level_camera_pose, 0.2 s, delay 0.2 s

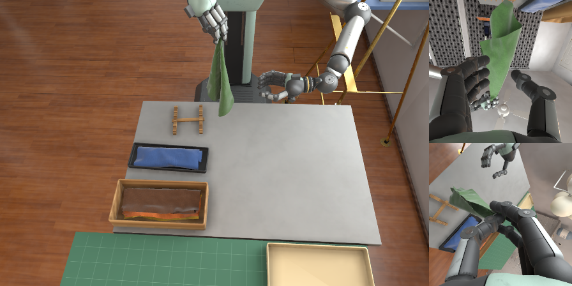R -7 661 830, 51 79 -34, 63 -61 -48, 0, tips 0 -3 144, 23 -8 143, 0 11 150, -23 -5 143. L 149 888 811, -100 6 -2, 2 -1 -100, 37, tips 0 28 145, 23 -26 147, 0 -27 147, -23 -27 147. Base. Camera 1870, -3 84 54, 100 4 0
R498665457551579466563439452000t500500500i500500500m500500500r500500500 L537722453400506498502499400037t500500500i500500500m500500500r500500500 B500500500

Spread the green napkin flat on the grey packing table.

Rt500513493m500481492 L537722453400506498502499400036
